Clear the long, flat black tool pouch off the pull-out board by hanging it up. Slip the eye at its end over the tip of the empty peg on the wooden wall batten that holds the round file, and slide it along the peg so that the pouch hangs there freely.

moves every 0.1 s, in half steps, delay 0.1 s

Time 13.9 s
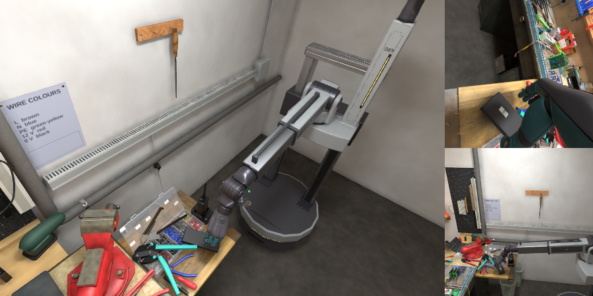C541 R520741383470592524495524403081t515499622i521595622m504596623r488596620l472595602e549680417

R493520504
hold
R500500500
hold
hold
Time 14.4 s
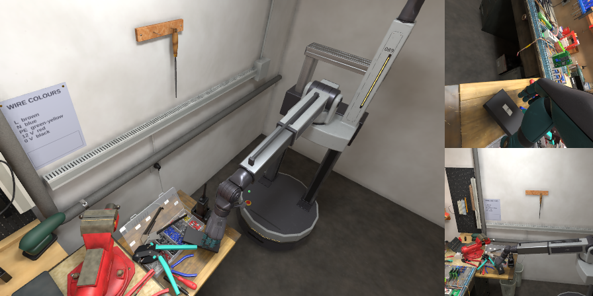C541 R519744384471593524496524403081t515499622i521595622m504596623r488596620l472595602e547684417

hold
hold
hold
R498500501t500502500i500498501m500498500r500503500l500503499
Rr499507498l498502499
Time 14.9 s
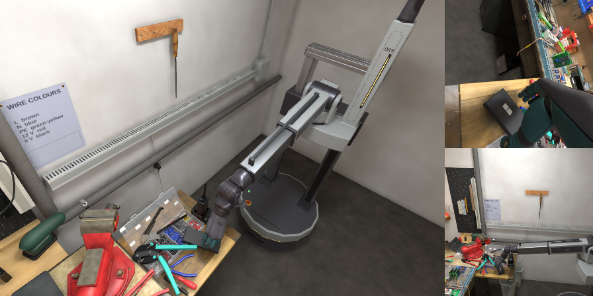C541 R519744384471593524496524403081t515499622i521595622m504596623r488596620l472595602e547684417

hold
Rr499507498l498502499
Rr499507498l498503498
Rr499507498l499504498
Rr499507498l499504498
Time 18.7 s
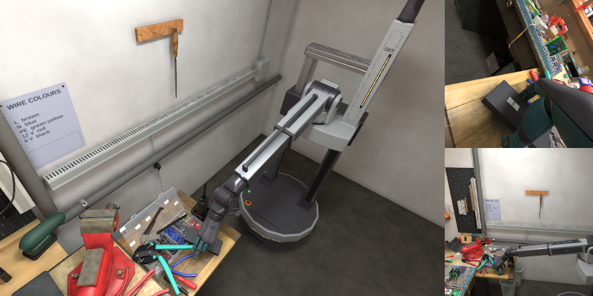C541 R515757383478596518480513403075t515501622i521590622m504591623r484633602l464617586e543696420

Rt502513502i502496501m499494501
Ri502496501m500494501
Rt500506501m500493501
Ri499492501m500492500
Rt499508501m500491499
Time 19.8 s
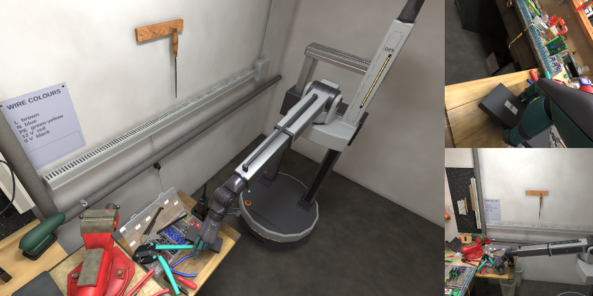C541 R515756383478596518480513403056t515509625i523581624m503579624r484633602l464617586e543696420

R505484502499500503500
R513472502501500511500i500497500
R520464503502498517500t498507500i500496500
R524464503503498526500i500495500
R524468503504498532500
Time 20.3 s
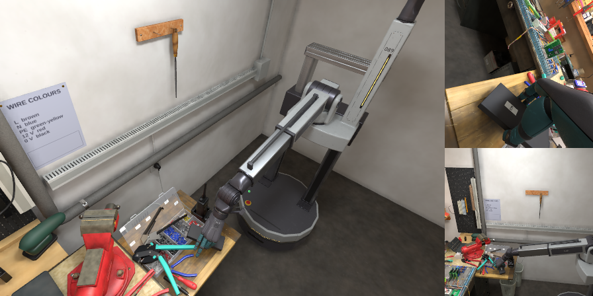C541 R517751384471594518480513403056t514508625i523580624m503578624r484633602l464617586e549692421

R524474503504496537500t500507500
R522480504504496537500
R520484503505496538500
R519486501505496538500
R517488502505496538500
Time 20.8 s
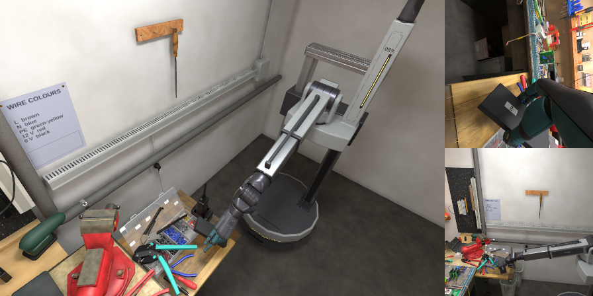C541 R523744385440577520479508403055t514508625i523579624m503578624r484633602l464617586e571693422

R517492502505498538500
R514494501504498537500
R514496504504496537500
R514496501505496538500
R513500502505496538500
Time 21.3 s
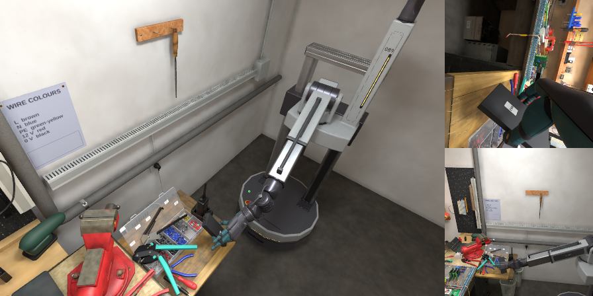C541 R526741385419555519480505402055t514508625i523579624m503578624r484633602l464617586e582700423

R512502501505496538500
R511504503505498538500
R512506501505498538500
R510508502504496537500
R508514502504496532500
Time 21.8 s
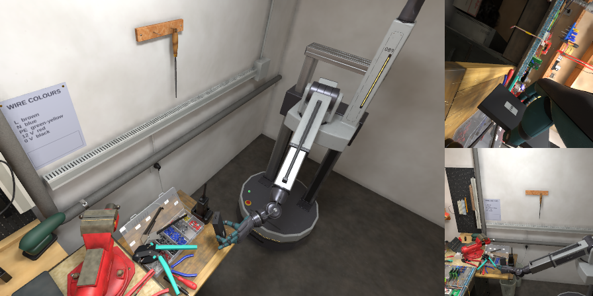C541 R529741386404523518481502402055t514508625i523579624m503578624r484633602l464617586e591713424

R505518502503498528500
R504518500501498520500
R502518499502498512500
R500514500
hold
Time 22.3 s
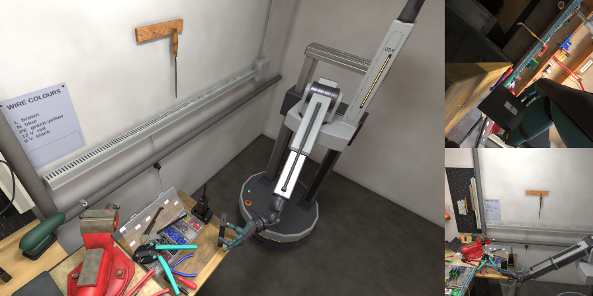C541 R531744386401501516484500401055t514508625i523579624m503578624r484633602l464617586e594726424

R498500501
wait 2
R498502501
R498506501504500500500
R498508501506500499500
R497508499506500499500
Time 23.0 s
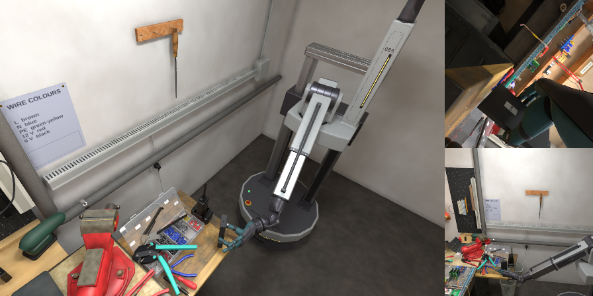C541 R531746386401500516484501401055t514508625i523579624m503578624r484633602l464617586e594728424

R497508499
R500508500502500499500
R500506500502500499500
R498504501
hold
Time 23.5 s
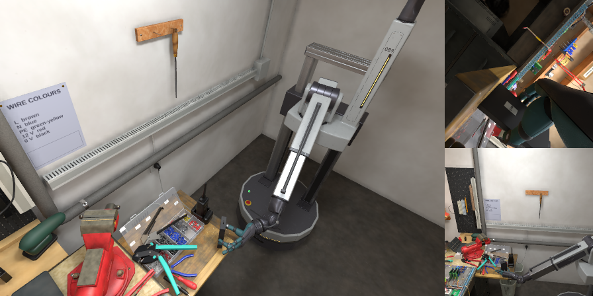C541 R531748386401500516484505401055t514508625i523579624m503578624r484633602l464617586e594729424

hold
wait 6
Rt500505500i500498500m500497500
Rt500501500i500499500m500499500
Rt500499500i500501500m500501500
Rr500501499
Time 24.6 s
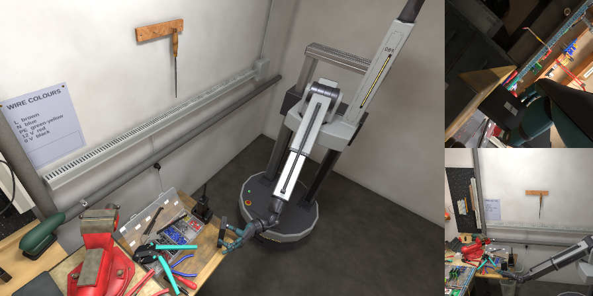C541 R531748386401500516484505401058t514506625i523579624m503578624r484633602l464617586e594729424

Ri500502500m500502500r500502499
Rr500501500
Rt500495499i500510499m500505499r501492507l503495505
Rt500494499i500511498
Rt500494499r501492507
Rt501493499i499506499m501504500r502488508l502496504
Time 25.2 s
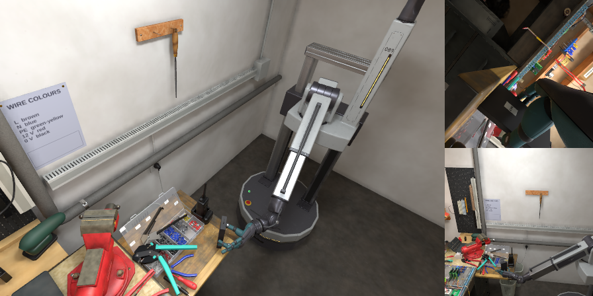C541 R531748386401500516484505401068t514502625i523588623m503583624r484628606l466613589e594729424

Rt501493498i499505499m501506499r502484509l504492506
Rt501493498i499504499m501508499r502484508
Rm500509499r501488505
R498498501t500497499m500509500r501491503l501497502
Rt500499500i500501500r501493502l501497502
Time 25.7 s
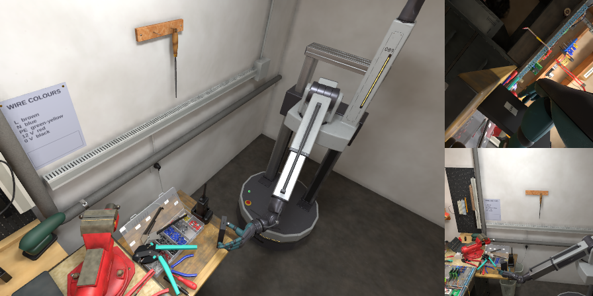C541 R531748386401500516484505401086t515493622i522596621m504592623r487608618l471605596e594729424

Rt500501500m500503500r501495501l501496502
R499498503r500496500l501496502
R499494503500500496500t500502500r500497500l501496502
R498490501497500490500t500502500r500497500l500497502
R498484501497500486500t500503500l500497502
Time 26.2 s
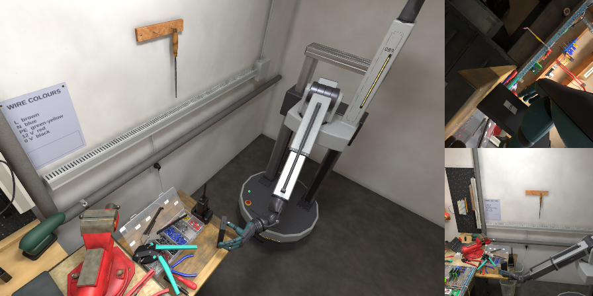C541 R531747386401502516484505401089t515493622i522597621m504598623r488599619l472599599e594726425

R498478501497500481500t500503500r500499500l500497502
R498472501494500476500t500503500l500499501
R496466502493500470500
R495460503494498467500
R495456503491498466500
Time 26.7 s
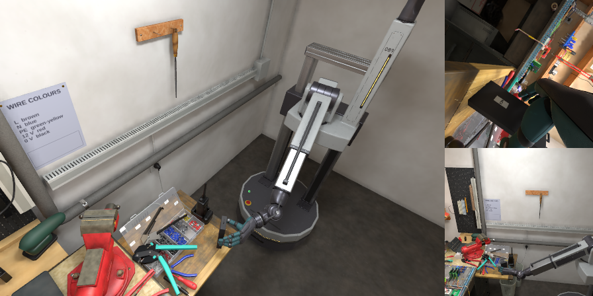C541 R531742387403521516485504401085t515497622i522597621m504598623r488598620l472596601e592714426

R495456503491500466500
R496460502492498468500
R496464502494498472500
R494470501494500476500
R496478500495500482500
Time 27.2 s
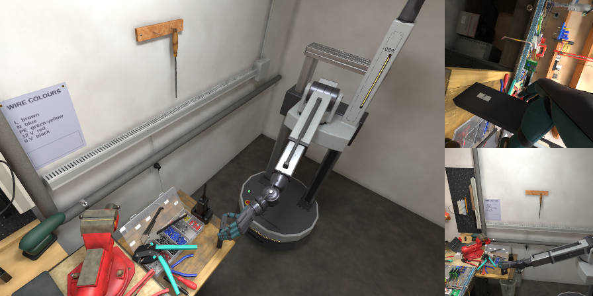C541 R531731387415551512487501401085t515497622i522597621m504598623r488598620l472597601e586692429

R496486502496500488500
R496492502499500494500
hold
hold
hold
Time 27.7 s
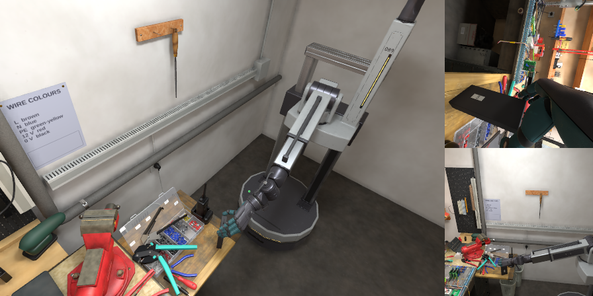C541 R530728387419557511487500401085t515497622i522597621m504598623r488598620l472597601e584689430

hold
R502500499t500501499i499498500m500497500r500498500l500498501
R504500500t500505500i499494501m500494500r500494500l500496502
Rt500508500i500492502m500491500r500491500l500493503
Rt500510500i500492501m500489500r500490500l500491503
R498502501t500510500i500491501m500489500r500489500l500491503
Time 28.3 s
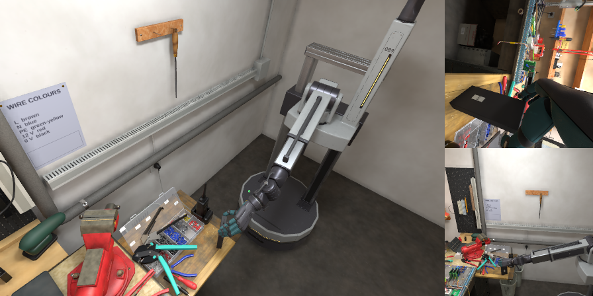C541 R531728387419557511487500401072t515503622i521590623m504591623r488591620l472591604e585689430

Rt500509500i500490500m500489500r500489500l501491503
Rt500507500i500489500m500489500r500489500l501493502
Rt500498500i500499500m501500500r500497500l500497501
Rt500506499i500499500m500501499
Rt501513499i500498500m500501499
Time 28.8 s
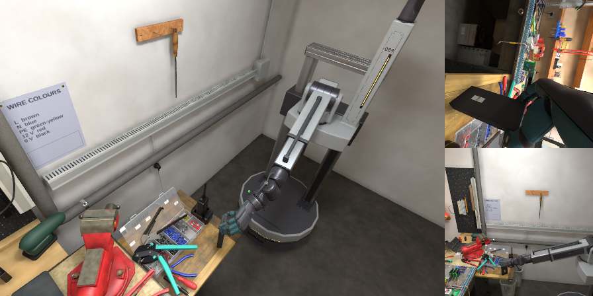C541 R531729387419557511487500401058t515508622i521581623m504581623r488577620l473580607e585689430

Rt501514499i500495500m500497499
Rt501514498i500488499m500491499r500499500l500499500
R498498501t501513498m500489499r500496500l500496501
R498488501t501513498i499488499r500495500l500495501
R498476501499502498500t500514498
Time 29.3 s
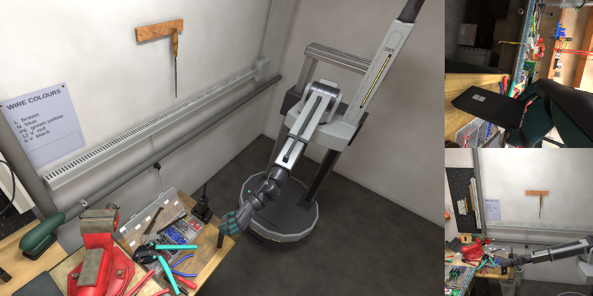C541 R531728387419557511487500401054t516512622i521581623m504581623r488578620l472579607e585689430

R500458500i500491500m500494500
R500442500500504500500
R498424501500506500500
R495410503500508500500
R494398506500508500500
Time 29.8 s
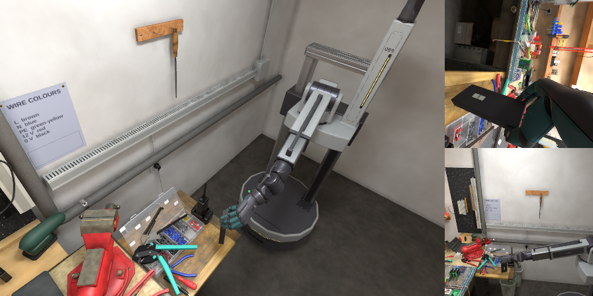C541 R531713387420558514483500401052t516513622i521581623m504581623r488574620l472575608e586673429

R491390509500508500500
R489388513501508502500
R484390517501508502500
R481392524500510500500t498513497i499490499m501493498
R478394530498510501500
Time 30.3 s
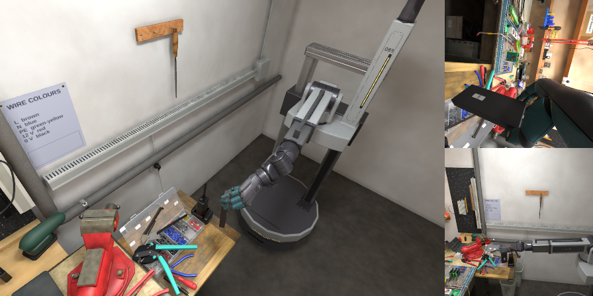C541 R529687390420558519477501403052t516513622i521581623m504581624r488574620l472575608e585654430

R473396535499508503500
R469398539501508502500
R465404546500508500500
R463408549500508500500
R460410553501508502500
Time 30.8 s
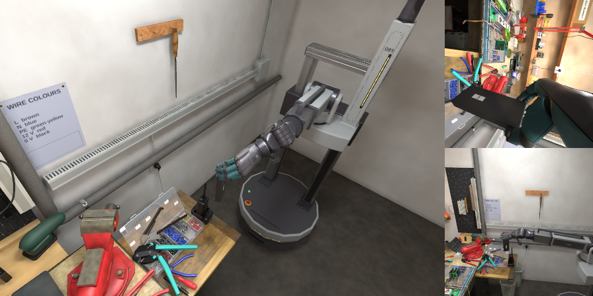C541 R521657401423558525469500405052t515514622i521580623m504581623r488574620l472575608e579627437

R457414559501508502500
R453418564500508500500
R453422564500508500500
R452428567501508502500
R448430573501508502500
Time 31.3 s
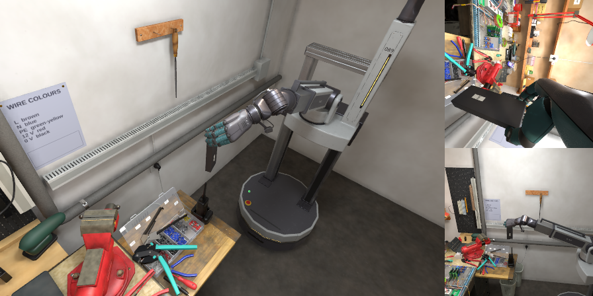C541 R509635418424558530463500407052t515514622i521580623m504581623r488574620l472575608e570609449

R446434577501506502500
R446438577500506500500
R445440579500508500500
R445446579501508502500
R443450580501506502500t500513498i500490500m500492499
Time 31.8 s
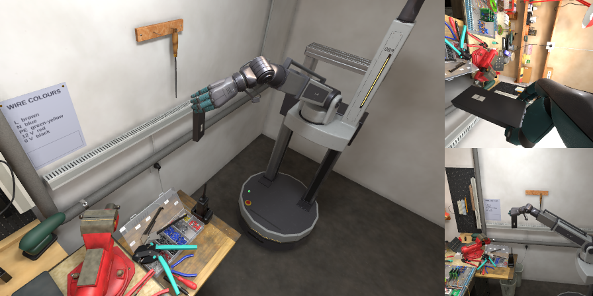C541 R496619437426558534458500409052t515514622i521580623m504581623r488574620l472575608e561597461

R442452583500506500500
R442454583500508500500
R442456586501508502500
R440462587501506502500
R441466588501506502500
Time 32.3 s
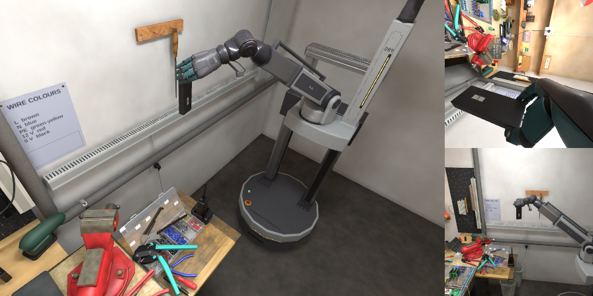C541 R481607459428558539452500412052t515513622i521580623m504581623r488574620l472575608e548586477

R442468590500508500500
R443472589502508499500
R443478585503508501500
R449484579501506502500
R457490568500506500500
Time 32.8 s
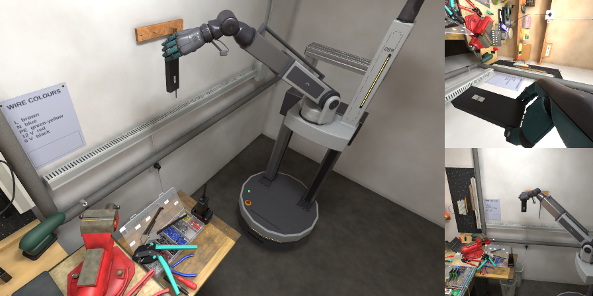C541 R464598486431558544447500415052t515513622i521580623m504580623r488574620l472575608e532578498

R466494555500506500500
R475496538
R483498527501502502500
R490498512t501514497
R496500502
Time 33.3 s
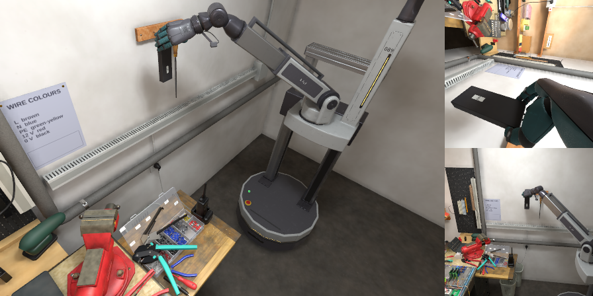C541 R457597498432558546444500417052t515513622i521580623m504580623r488574620l472575608e526577505

hold
hold
hold
hold
R501500497
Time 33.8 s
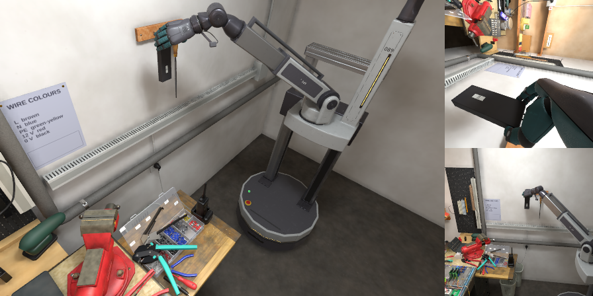C541 R457597499432557546444500417052t516513622i521580623m504580623r488574620l472575608e526577505

R502500495
hold
hold
hold
R500502518
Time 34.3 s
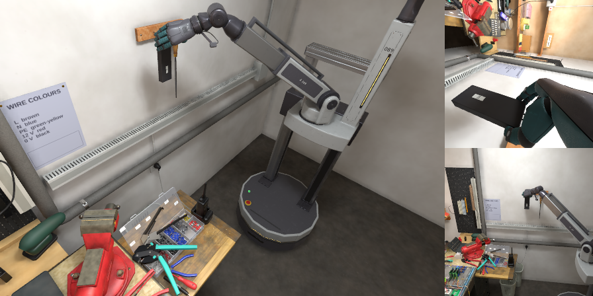C541 R457597498432557546444500417052t516513622i521580623m504580623r488574620l472575608e526577505

R501506540
R498508556t499513497
R493508558
R487506552502502499500
R484504542
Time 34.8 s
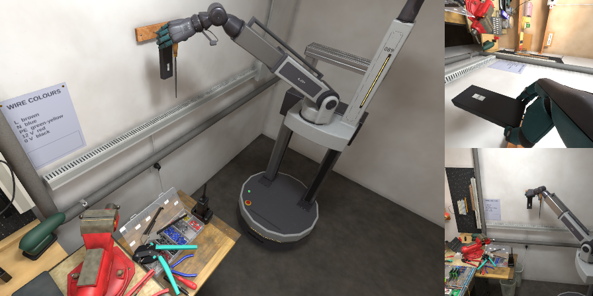C541 R457599509432557546444500417052t516514622i521580623m504581623r488574620l472575608e526579514

R485502526
R487500514
R493500504
hold
hold
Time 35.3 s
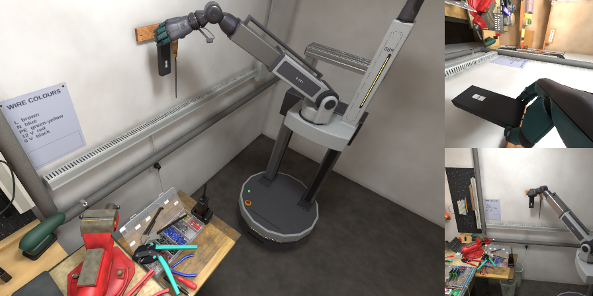C541 R453600516433557547443500418052t516514622i521580623m504581623r488574620l472575608e523579520

R499498498
hold
hold
Rt498513497
R497500499
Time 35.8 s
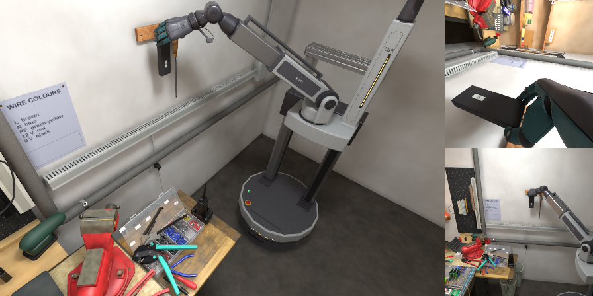C541 R453600516433557547443500418052t516514622i521580623m504581623r488574620l472575608e523579520

R493500504
R492500506
R492498506
R491496505
R493496504
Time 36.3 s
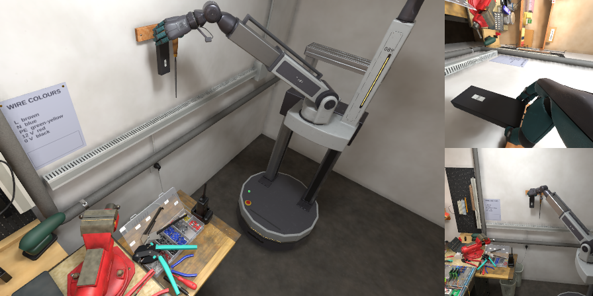C541 R452600518433557547443500418052t515514622i521580623m504581623r488574620l472575608e522579521

R493496504
R490498503
R490500503
R491500505
R491502505
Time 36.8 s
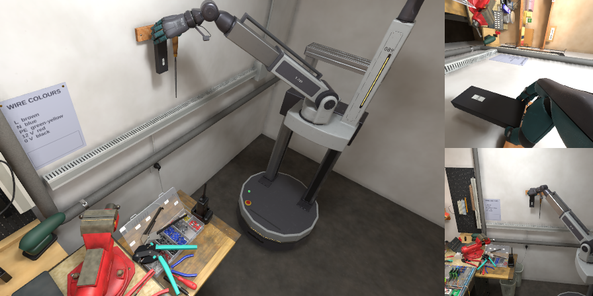C541 R449599520433557547443500418052t515514622i521580623m504581623r488574620l472575608e519579523

R492504502
R492506502
R493506504
R493506504
R494504501
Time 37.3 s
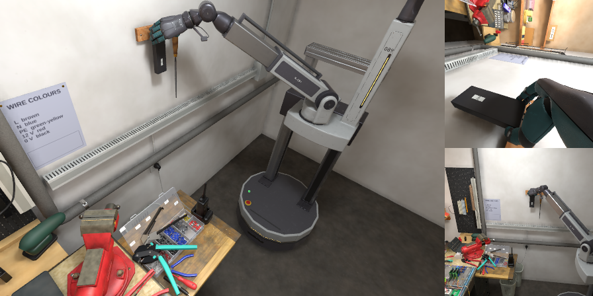C541 R447601522433557547443500418052t515514622i521580623m504581623r488574620l472575608e518580524

R497502499
hold
R501500497
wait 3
R499502498
Rt501513497
hold
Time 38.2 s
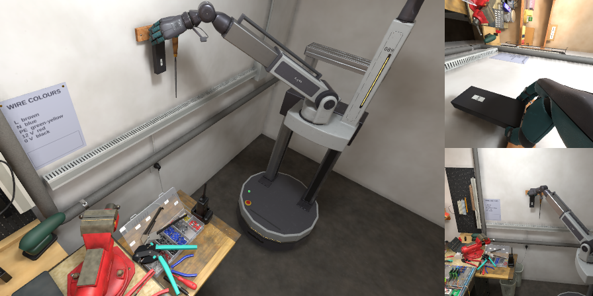C541 R447601522433557547443500418052t515514622i521580623m504581623r488574620l472575608e517580525

hold
R498502496t501509499i500493500m500495499
R496502497t500503500i500498500m500498500
Rt500499500i500501500m500501500
R499504498r500501500l500501500
Ri500501500m500501500r500502500l500502500
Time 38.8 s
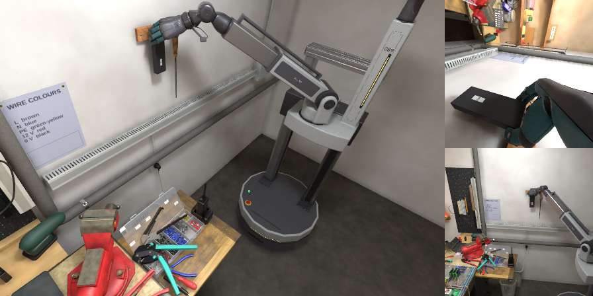C541 R446601522433557547443500418055t514512623i521582623m504582623r488574620l472575608e517581525

R500504496t501500500
R505502493t501497500i500502500m500503500r500504500l500504499
R510502490t501493499i500507499m500506499r500510500l500509498
R518500483t501489498i500511498m500510499r500517500l501511497
R529496478t500490499i500511498m500510499r500516500l500513496
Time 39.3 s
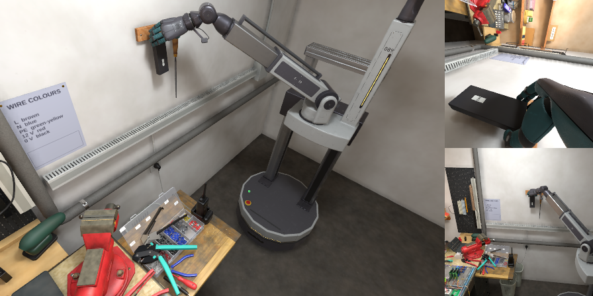C541 R448602521433557547443500418066t515507622i521588623m504588623r488582620l472583606e518581524

R540494469t500491500i500510498m500510500r500512500l500509497
R550490462t500491501i500509498m500510501r500512500l499510496
R557486458t500491500i500507498m500509500r500508500l499510495
R559482457t500494500m500506500
R553482460r500503500
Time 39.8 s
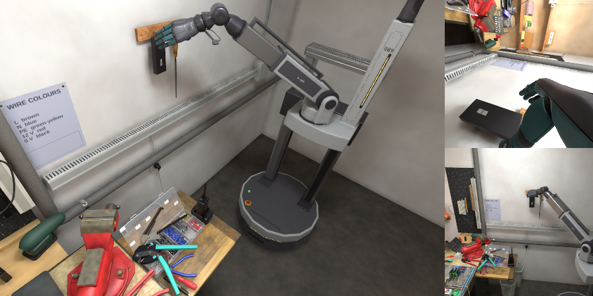C541 R461599512432557547443500418093t515492622i521602619m504603623r487602620l472599600e529580517

R545482465r500503500
R535486472
R524488478
R514492488
hold
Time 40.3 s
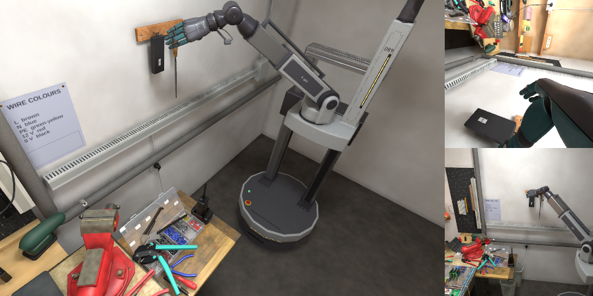C541 R471595505433557547443500418093t515490622i521603619m504605623r487605620l471602598e539577511

hold
hold
hold
hold
hold
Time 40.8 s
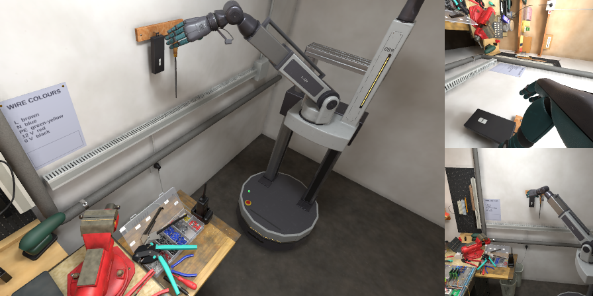C541 R472595505433557547443500418093t515490622i521603619m504605623r487605620l471602598e540576510

hold
hold
hold
hold
hold
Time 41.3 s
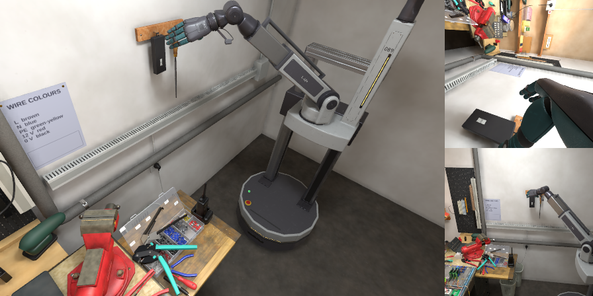C541 R472595505433557547443500418093t515490622i521603619m504605623r487605620l471602598e540577510

hold
hold
hold
hold
hold
